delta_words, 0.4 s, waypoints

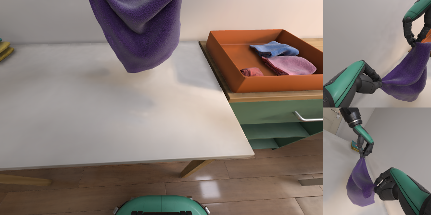R 51 15 331, -28 94 17, -79 -33 52, 0, tips 14 48 122, 20 64 126, 4 46 123, -13 50 122, -27 52 110. L -141 17 323, 8 94 33, -20 34 -92, 0, tips 15 -40 125, 20 -51 126, 4 -52 125, -13 -47 121, -28 -49 109. Base. Head 0 32. Camera 1088, 0 80 60, 100 0 0

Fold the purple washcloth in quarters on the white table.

R down 1 away 33t505527484i500479492m500495497r500500500l500500500 L left 2 away 32 tipaway 0t505463481i499522490m501509495r500500500l500500500 B500500500
